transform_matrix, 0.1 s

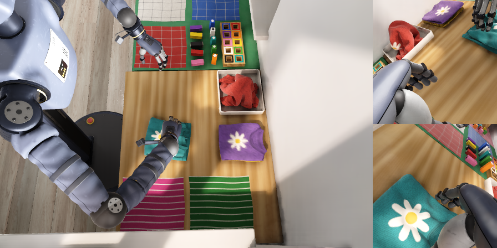R 432 -116 817, -2 3 -100, 8 100 3, 96, tips 15 -10 123, 21 106 124, 4 106 125, -12 107 122, -28 105 102. L 368 192 882, -4 -20 -98, -90 42 -5, 72, tips 15 -4 124, 21 -90 126, 4 -93 125, -12 -93 121, -27 -91 108. Base. Camera 488 -535 1985, 2 37 -93, 100 -3 1
right matrix: -0.996 0.085 -0.023 0.432 0.084 0.996 0.031 -0.116 0.025 0.029 -0.999 0.817; gripper: 0.096; thumb: 0.015 -0.010 0.123; index: 0.021 0.106 0.124; middle: 0.004 0.106 0.125; ring: -0.012 0.107 0.122; little: -0.028 0.105 0.102
left matrix: -0.425 -0.904 -0.040 0.368 -0.882 0.424 -0.204 0.192 0.202 -0.051 -0.978 0.882; gripper: 0.072; thumb: 0.015 -0.004 0.124; index: 0.021 -0.090 0.126; middle: 0.004 -0.093 0.125; ring: -0.012 -0.093 0.121; little: -0.027 -0.091 0.108
base: 0.000 0.000 0.000

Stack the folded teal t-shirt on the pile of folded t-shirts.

right matrix: -0.982 0.186 -0.040 0.427 0.184 0.982 0.053 -0.119 0.049 0.045 -0.998 0.828; thumb: 0.015 -0.012 0.123; index: 0.021 0.105 0.124; middle: 0.003 0.106 0.125; little: -0.028 0.104 0.102
left matrix: -0.432 -0.901 -0.030 0.365 -0.878 0.428 -0.215 0.169 0.206 -0.066 -0.976 0.880; gripper: 0.049; thumb: 0.015 -0.018 0.124; index: 0.021 -0.079 0.125; middle: 0.004 -0.081 0.125; ring: -0.012 -0.080 0.121; little: -0.027 -0.077 0.109
